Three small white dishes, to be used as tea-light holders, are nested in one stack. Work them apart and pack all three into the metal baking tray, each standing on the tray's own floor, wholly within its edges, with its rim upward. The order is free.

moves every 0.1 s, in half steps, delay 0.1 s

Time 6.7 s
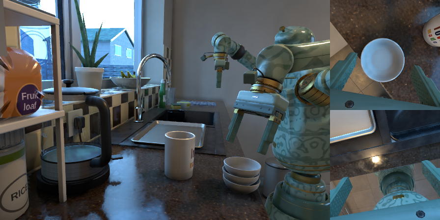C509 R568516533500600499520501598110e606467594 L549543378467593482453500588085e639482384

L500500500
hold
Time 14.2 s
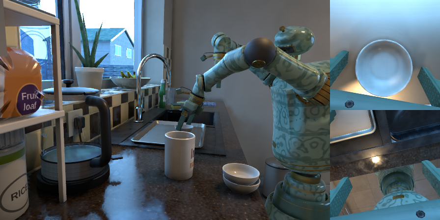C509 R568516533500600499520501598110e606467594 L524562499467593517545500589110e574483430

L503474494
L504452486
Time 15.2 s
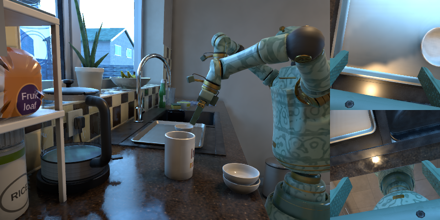C509 R568516533500600499520501598110e606467594 L532547465463592509522500598110e593480405

L528500391500470498500e564540437
L526500391498470500500e563552441
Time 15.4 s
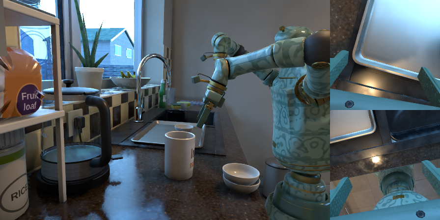C509 R568516533500600499520501598110e606467594 L535547453462592505511499599110e600484397

L528500391498468500500e562564446
L528500391498468498500e560582452
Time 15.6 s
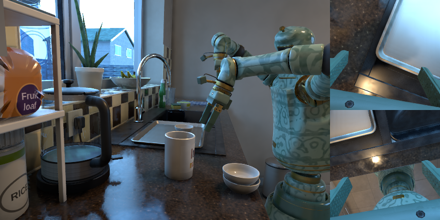C509 R568516532500600499520501598110e606467594 L537547441462592501500499600110e607490390

L528502393498470498500
L527504395498470500500
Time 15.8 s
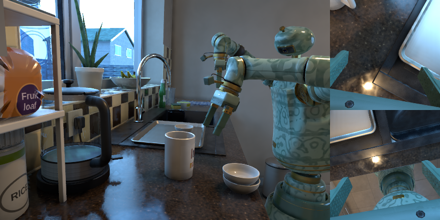C509 R568516533500600499520501598110e606467594 L540547429462593497488499599110e614499384

L527504395498470500500
L528502393498470498500
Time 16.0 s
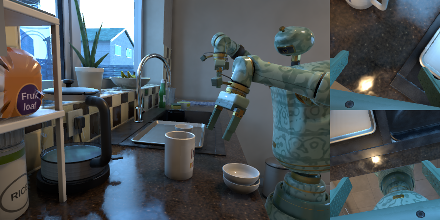C509 R568516532500600499520501598110e606467594 L543547417463592493477499597110e620512381

L528502391498472498500
L528504393498476498500
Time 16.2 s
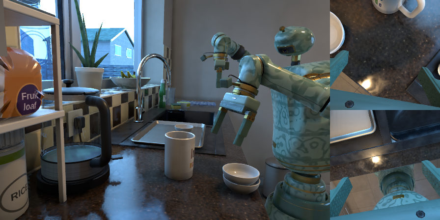C509 R568516533500600499520501598110e606467594 L546547406464593489467498594110e623524381

L527504401498478500500
L523504410496482499500
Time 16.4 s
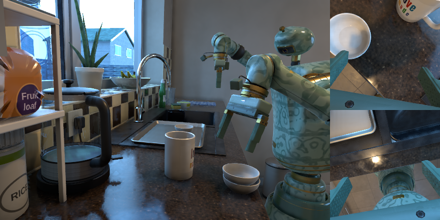C509 R568516532500600499520501598110e606467594 L549548394465593486460498591110e627532382

L518504430496488497500
L515502450
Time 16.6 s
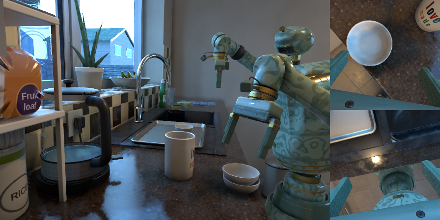C509 R568516532500600499520501598110e606467594 L551548385466593484454499589110e629536383

L510500471
hold
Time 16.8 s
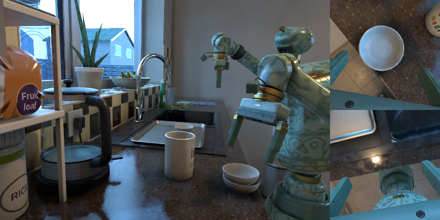C509 R568516532500600499520501598110e606467594 L552548381467593483453499588110e630537383

hold
L500500500
